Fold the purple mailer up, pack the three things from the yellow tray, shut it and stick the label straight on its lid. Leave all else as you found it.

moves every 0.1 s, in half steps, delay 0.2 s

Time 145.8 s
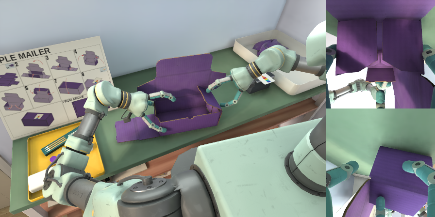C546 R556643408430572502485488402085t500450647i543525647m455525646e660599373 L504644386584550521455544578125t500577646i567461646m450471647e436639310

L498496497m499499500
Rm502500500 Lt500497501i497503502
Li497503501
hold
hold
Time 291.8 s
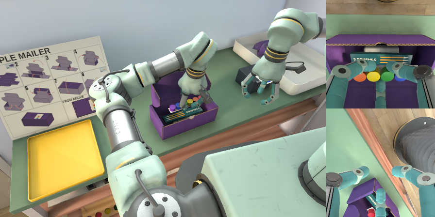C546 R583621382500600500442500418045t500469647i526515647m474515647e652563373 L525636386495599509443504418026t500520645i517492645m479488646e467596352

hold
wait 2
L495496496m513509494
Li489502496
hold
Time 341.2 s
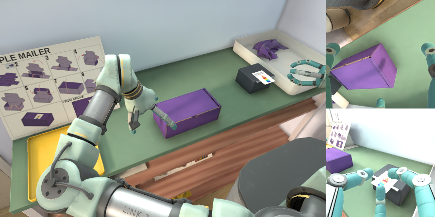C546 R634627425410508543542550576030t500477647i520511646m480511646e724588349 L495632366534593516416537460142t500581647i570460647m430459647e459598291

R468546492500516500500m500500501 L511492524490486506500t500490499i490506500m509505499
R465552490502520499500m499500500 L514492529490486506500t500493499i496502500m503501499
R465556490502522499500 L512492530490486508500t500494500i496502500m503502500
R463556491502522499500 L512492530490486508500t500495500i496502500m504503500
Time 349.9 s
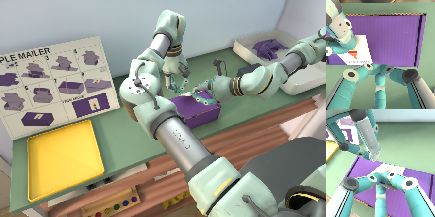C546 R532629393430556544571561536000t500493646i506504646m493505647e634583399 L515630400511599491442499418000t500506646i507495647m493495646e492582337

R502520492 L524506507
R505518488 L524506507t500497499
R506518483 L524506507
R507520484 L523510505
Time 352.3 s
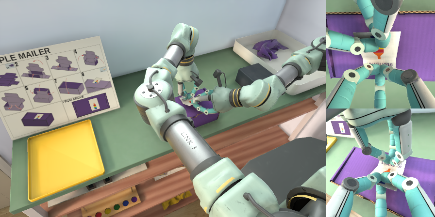C546 R533637390430556544571561536000t500493647i507504647m492506647e633590398 L526641403511599492443499418000t500505646i506495647m494495646e499590340

Rt500493500i506503500m494502499
Rt500490500i509505500m490504499
Rm490504499
Rm492502498
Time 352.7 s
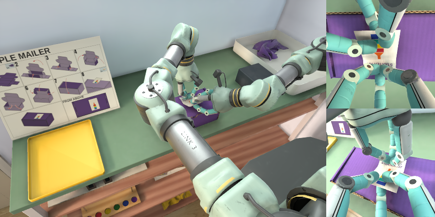C546 R533637390430556544571561536015t500485646i512507646m486510647e633590398 L526641403511599491443499418000t500504646i506495647m494495646e499590341

Rm495500499
R503498496
R503496496
R502494499
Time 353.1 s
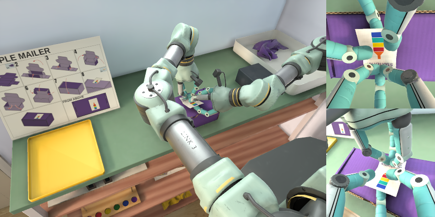C546 R533637390430556544571561536025t500481646i517510646m482512646e633590398 L526641403511599491443499418000t500504646i506495647m494495646e499590341

R500492500m497499501
R499490503
R497488504m499497501
R497490506m501497500
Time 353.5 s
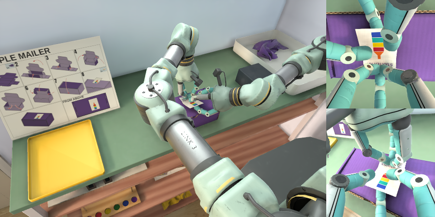C546 R533636390430556544571561536026t500481646i517510646m479512646e634589398 L526641403510599491443499418000t500504646i506495647m494495646e499590341

Rm504499500
R499496503
hold
R500496500
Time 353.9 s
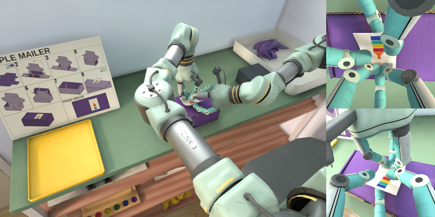C546 R532635391430556544571561536024t500481646i517510646m481510647e634588398 L526641403511599492443499418000t500504646i506495647m494495646e499590341

hold
hold
hold
hold
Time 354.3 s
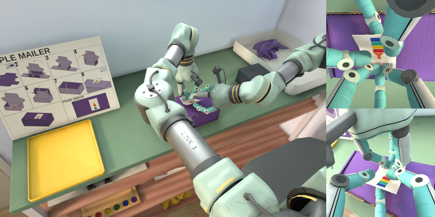C546 R532635391430556544571561536024t500481646i517510646m482510647e634588398 L526641403510599492443499418000t500504646i506495647m494495646e499590341

hold
R500500500
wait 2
R503498496
R504498491
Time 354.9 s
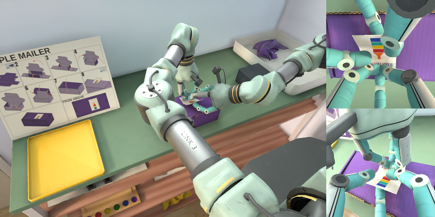C546 R532635391430556544571561536024t500481646i517510646m482510647e634588398 L526641403510599492443499418000t500504646i506495647m494495646e499590341

R508496482
R511494478
R513494474
R517492477
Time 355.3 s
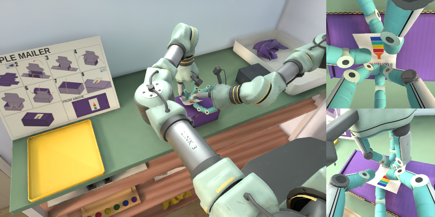C546 R533635390430556544571561536024t500481646i517510646m482510647e634588398 L526641403511599492443499418000t500504646i506495647m494495646e499590341

R544482485508494502500
R575470499517488506500
R598462521526484511500
R603460537530482513500
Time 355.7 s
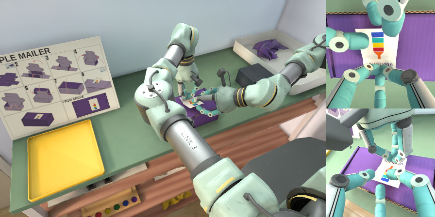C546 R536634386429555544570561537024t500481646i517510646m482510647e634588398 L526641403511599492443499418000t500504646i506495647m494495646e499590341

R600462552530482513500
R596464559530480513500
R595464564532480512500
R595466564531480510500
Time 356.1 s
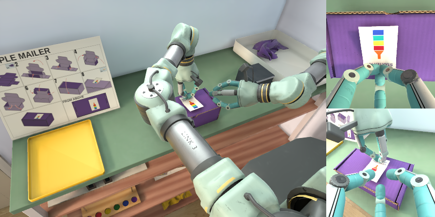C546 R554626392421542544561558554024t500481646i517510646m482510647e665587396 L526641403510599492443499418000t500504646i506495647m494495646e499590341

R582470557526484511500
R566476546520486507500
R540486526512490505500
hold
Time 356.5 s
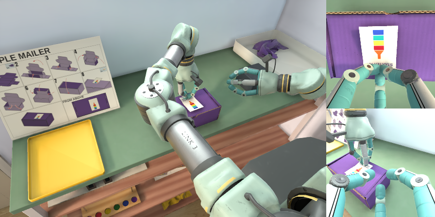C546 R569621403414529542551551570024t500481646i517510646m482510647e688586387 L526641403510599492443499418000t500504646i506495647m494495646e499590341

hold
hold
hold
hold
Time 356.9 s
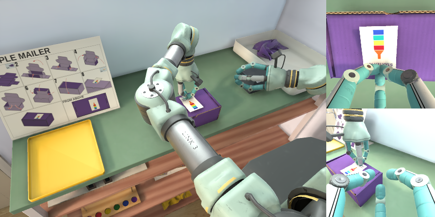C546 R572619405412526540548548573024t500481646i517510646m482510647e692586384 L526641403510599492443499418000t500504646i506495647m494495646e499590341

hold
R497498499
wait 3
L503506494506500506500t500491495i487509492m511507493
L507498492514500513500t500501498i497503496m502502497
L508490489519500517500t500512500i508497499m492497500
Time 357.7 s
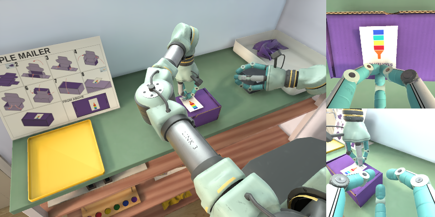C546 R572619405412526540548549573024t500481646i517510646m482510647e692586384 L526641403510599492443499418000t500504646i506495647m494495646e499590341

L508482486520498519500t500515500i512494500m489494501
R499496494 L507480484514498513500t500512501
L506486483
L506496483
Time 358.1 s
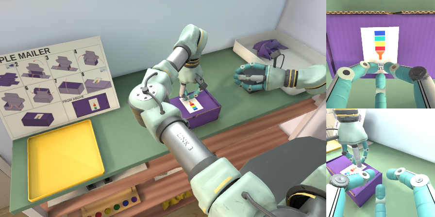C546 R572620406412526540548549573024t500481646i517510646m482510647e692586384 L527640402500600502443502418020t500519646i515491646m485491646e495590338

L506500485
L503506489
L501512493
L500518496
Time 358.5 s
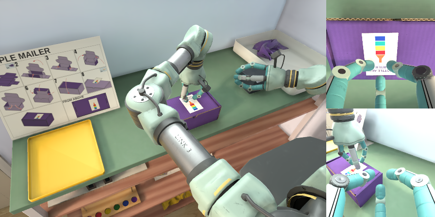C546 R572620405412526540548549573024t500481646i517510646m482510647e692586384 L528639400499600503443502418025t500520646i518489647m483490647e493591337

L499520498
hold
L499508498
L500496496
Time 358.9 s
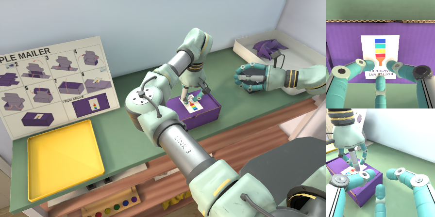C546 R572619405412526540548549573024t500481646i517510646m482510647e692586384 L528641399499600503443502418025t500520646i518490646m483490646e493592337

L502482492m499500501e500496500
L507482480e497502499
L513486470e493506495
L511500471
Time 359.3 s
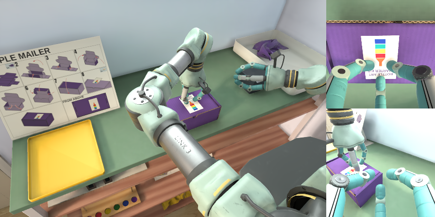C546 R572620406412526540548549573024t500481646i517510646m482510647e692586384 L528641399499600503443502418025t500520646i518489646m482490647e493592337

L505510481
L501518493
L501520497
L499514498
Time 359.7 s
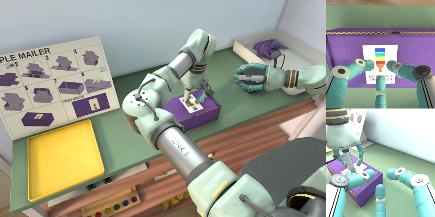C546 R572619405412526540548549573024t500481646i517510646m482510647e692586384 L530641395499600503443502418026t500520646i518489646m482490647e492594336

L500510496
L501496493m500499500
L503482489
L506480483
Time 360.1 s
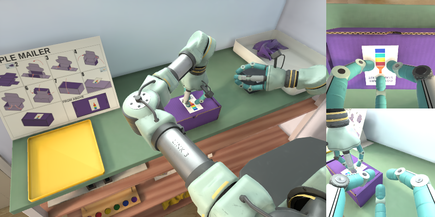C546 R572620405412526540548549573024t500481646i517510646m482510647e692586384 L530641396499600504443502418025t500520646i518489646m482490646e492594336

L507484480
L506500483
L503512489
L502520495
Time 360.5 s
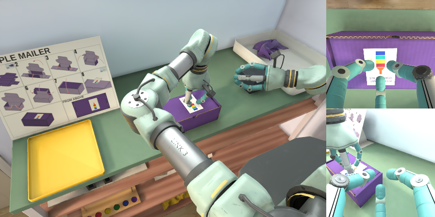C546 R572620405412526540548549573024t500481646i517510646m482510647e692586384 L531640393499600503443502418025t500520646i518489646m482489646e491593335

L500520496
L499514498
L498508497
L500494496m500500501
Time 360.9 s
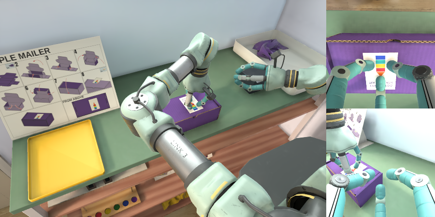C546 R572619405412526540548549573024t500481646i517510646m482510647e692586384 L531642393499600503443502418025t500520646i518489646m482490646e491594335

L501480490i499501500
L505480484t500497499i495503498m504503498
L507484480t500500501i500501500m500501500
L507502480t500501500m499500500
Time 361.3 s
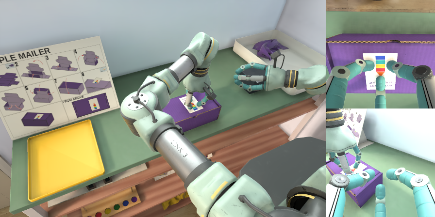C546 R572620406412527540548549573024t500481646i517510646m482510647e692586384 L531641392499600503443502418025t500520646i518490646m482489647e491594335

L505512488i502499501
L502520495
L499520498
L499514498
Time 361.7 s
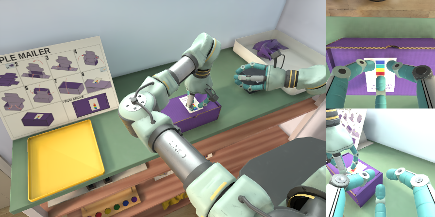C546 R572620405412526540548549573024t500481646i517510646m482510647e692586384 L532641390499600503443502418024t500521646i517490646m482490646e490595334

L500508496
L500494496t500500501
L501480493i501499501m500499501
L502476492
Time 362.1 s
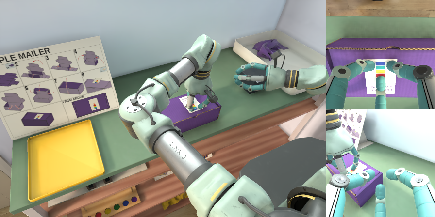C546 R572620405412526540548549573024t500481646i517510646m482510647e692586384 L533642390499600503443502418024t500520646i517490646m482490646e490595334

hold
hold
hold
hold
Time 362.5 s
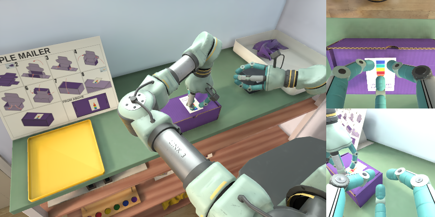C546 R572620405412526540548549573024t500481646i517510646m482510647e692586384 L533639389499600503443502418026t500521647i518490647m482489647e489593334

hold
hold
Rt500495500i504502500m496502500 L491480491500506500500t500503500i503498500m497499500
Rt500487500i511507500m489507500 L481460486500512500500t500512500i510494500m490494500
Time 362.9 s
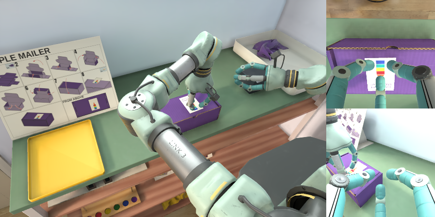C546 R572620405412526540548549573024t500481646i517510646m482510647e692586384 L533639389499600503443502418026t500521647i518490647m482489647e489593334

Rt500479500i518510500m483510500 L463436475500518500500t500520500i517490500m483490500
Rt500477500i521512500m480512500 L448424465500522500500t500523500i520488500m479488500
L433430453498528501500
L421444443497532499500
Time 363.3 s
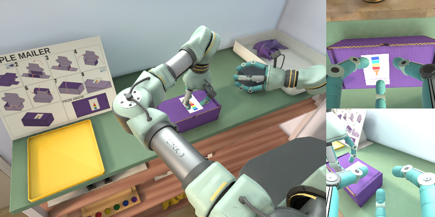C546 R572620405412526540548549573062t500460647i533519647m467519647e692586384 L528631387499600503436502423062t500540647i533481647m467481647e485587331

Ri503502500 L415462437497532499500
L410472436497530499500
L409478434497530499500
L408478432498530501500
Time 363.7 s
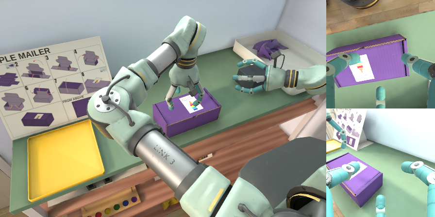C546 R572620405412526540548549573079t500452646i541524646m459524647e692586384 L517624378500600502425501434079t500548647i541476647m459476647e477581324

L409478431497530499500
L410478433498528501500
L421482441497524499500
L437486453498520501500
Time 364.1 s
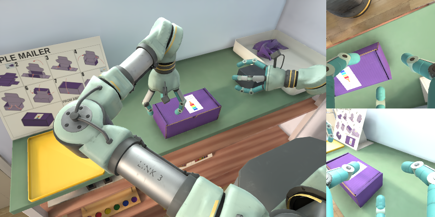C546 R572620405412526540548549573080t500452646i541524646m459524647e692586384 L501621368500600501415501448080t500548647i541476647m459476647e467578310

L461490471
hold
hold
hold
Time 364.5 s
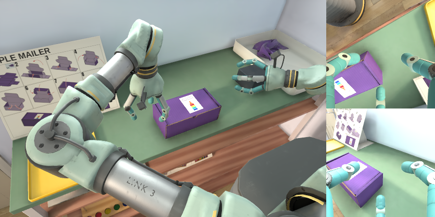C546 R572620405412526540548549573080t500452646i541524646m459524647e692586384 L491619360500600500410500457080t500548647i541476647m459476647e461575299

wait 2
R501496497
R503496496 L502496499
R503496496
hold
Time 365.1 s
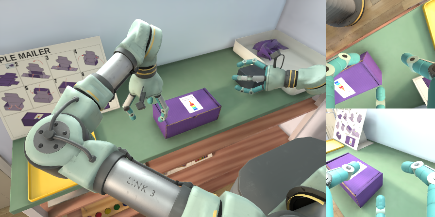C546 R572620405412526540548549573080t500452646i541524646m459524647e692586384 L491619360500600500410500457080t500548647i541476647m459476647e461575298

hold
L501498497
hold
hold
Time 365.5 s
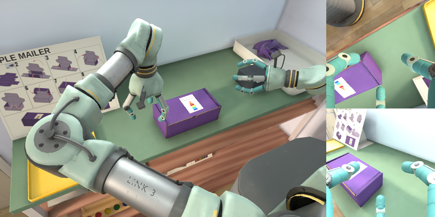C546 R572619405412526540548549573080t500452646i541524646m459524647e692586384 L491618361500600500410500457080t500548647i541476647m459476647e461574298

hold
hold
hold
hold
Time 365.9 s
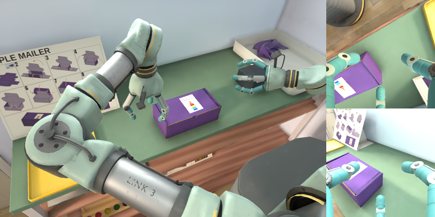C546 R572619405412526540548549573080t500452646i541524646m459524647e692586384 L491618361500600500410500457080t500548647i541476647m459476647e461574298

done
